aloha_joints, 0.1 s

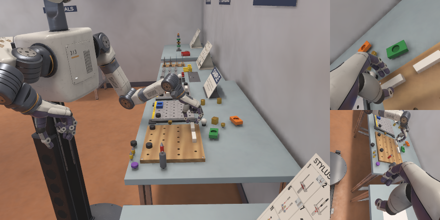R joints 62 113 -65 125 133 -67 -71, 295 -382 254, 0 1 -100, 26 97 0, 39, tips 15 20 124, 24 74 126, 6 74 125, -10 40 66, -22 39 59. L joints 13 17 -14 111 1 -87 32, 540 238 48, -1 -1 -100, -96 -28 1, 31, tips 15 -24 124, 24 -70 125, 6 -70 125, -10 -40 66, -21 -39 60. Torso joints 791. Base. Camera 792 -872 589, -31 87 -39, 95 31 -5
[0.227, 0.303, -0.239, 1.932, 0.025, -1.527, 0.565, 0.32, 0.015, -0.024, 0.124, 0.024, -0.070, 0.125, 0.006, -0.070, 0.125, -0.010, -0.040, 0.066, -0.021, -0.039, 0.060, 1.078, 1.979, -1.135, 2.189, 2.328, -1.173, -1.234, 0.41, 0.015, 0.020, 0.124, 0.024, 0.074, 0.126, 0.006, 0.074, 0.125, -0.010, 0.040, 0.066, -0.022, 0.039, 0.059, 0.791, 0.000, 0.000, 0.000]

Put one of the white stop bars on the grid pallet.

[0.193, 0.302, -0.249, 1.892, -0.001, -1.450, 0.577, 0.26, 0.015, -0.028, 0.124, 0.024, -0.068, 0.125, 0.006, -0.067, 0.125, -0.010, -0.040, 0.066, -0.021, -0.039, 0.060, 1.078, 1.979, -1.136, 2.188, 2.328, -1.173, -1.234, 0.41, 0.015, 0.019, 0.124, 0.023, 0.074, 0.126, 0.007, 0.074, 0.125, -0.010, 0.040, 0.066, -0.021, 0.040, 0.059, 0.791, 0.000, 0.000, 0.000]
